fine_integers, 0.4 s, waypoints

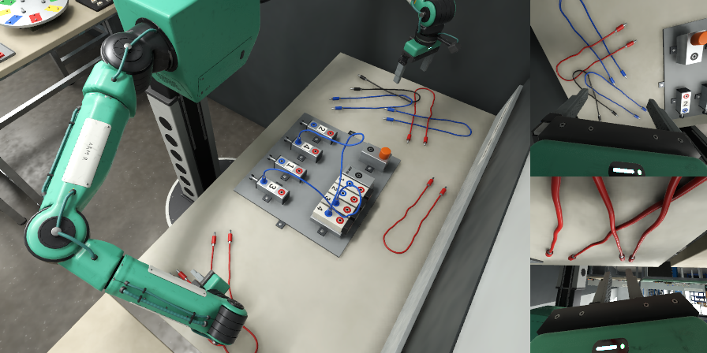R 389 -477 57, -80 17 -57, -7 -98 -20, 26. L 556 430 210, -1 0 -100, -39 -92 1, 110. Base. Camera 725 -598 956, -34 46 -82, 81 59 -1
38866,-47711,5740,-26121,-408,13317,2626,55559,42991,21047,30756,-6184,-80,11000,0,0,0

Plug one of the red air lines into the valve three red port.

35307,-47597,3740,-23643,-2438,11942,2226,55569,43041,21059,30747,-6162,-93,11000,-11,-6,-4
